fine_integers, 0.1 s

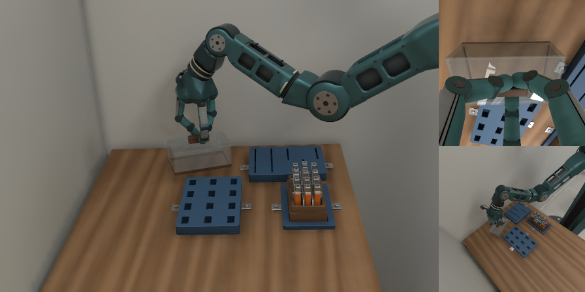R 618 238 97, 0 0 -100, -82 -57 0, 7, tips 0 -7 147, 7 4 152, -18 10 152. Base. Camera -398 1017 686, 69 -57 -44, -66 -75 -6
61762,23850,9731,27774,-14629,90,693,0,-741,14722,655,378,15179,-1760,1016,15242,0,0,0

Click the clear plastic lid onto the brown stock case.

61778,23862,12452,27784,-14636,102,2458,0,788,13698,-2744,-1421,11980,2040,-1084,12242,-22,0,1
